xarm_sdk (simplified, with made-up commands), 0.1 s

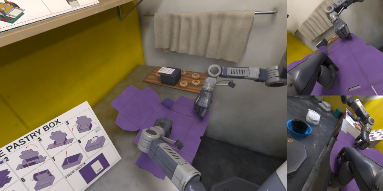R 371 -152 5, 0 8 -100, 7 99 8, 30, tips 16 16 107, 16 78 108, 6 44 74, -10 40 66, -21 40 59. L 496 36 13, 3 -33 -94, -7 94 -33, 0, tips 21 -44 80, 17 -51 125, 6 -43 75, -10 -40 66, -23 -38 60. Base. Camera 295 493 640, 45 -65 -61, -87 -49 -12
right.set_servo_cartesian([370.7, -151.9, 5.3, 175.5, -0.1, 176.2])
right.set_gripper_position(267)
right.move_thumb(15.6, 15.7, 106.9)
right.move_index(15.9, 78.1, 107.6)
right.move_middle(6.4, 43.7, 74.5)
right.move_ring(-9.6, 40.0, 66.2)
right.move_little(-21.1, 39.5, 59.1)
left.set_servo_cartesian([496.1, 35.5, 13.0, -160.4, 0.0, -175.8])
left.set_gripper_position(0)
left.move_thumb(21.0, -43.9, 80.4)
left.move_index(16.7, -50.7, 125.3)
left.move_middle(6.0, -43.4, 74.7)
left.move_ring(-10.1, -40.4, 66.5)
left.move_little(-22.6, -38.4, 59.8)
base.move(0.0, 0.0, 0.0)

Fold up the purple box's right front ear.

right.set_servo_cartesian([372.8, -132.0, 23.2, 178.7, -0.1, 176.0])
right.set_gripper_position(265)
right.move_thumb(15.7, 16.0, 106.5)
right.move_index(16.3, 78.4, 107.9)
right.move_middle(6.4, 43.7, 74.6)
right.move_ring(-9.7, 39.9, 65.6)
right.move_little(-20.9, 39.6, 59.1)
left.set_servo_cartesian([495.9, 35.7, -4.7, -162.0, 0.0, -175.8])
left.move_thumb(21.3, -44.6, 79.9)
left.move_index(15.7, -56.0, 126.4)
left.move_middle(6.0, -43.4, 74.6)
left.move_ring(-9.9, -40.0, 66.9)
left.move_little(-22.0, -38.7, 60.3)
base.move(0.1, 0.0, 0.0)
